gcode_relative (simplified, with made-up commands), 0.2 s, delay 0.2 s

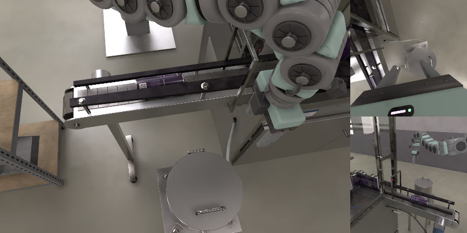R 651 -380 303, 1 0 -100, 0 -100 0, 73. Camera 417 -570 820, 9 43 -90, 99 -17 1

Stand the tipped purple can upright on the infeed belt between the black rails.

G91 G1 X-14.6 Y37.7 Z-16.2 A0.0 B0.0 C0.0 S38.3
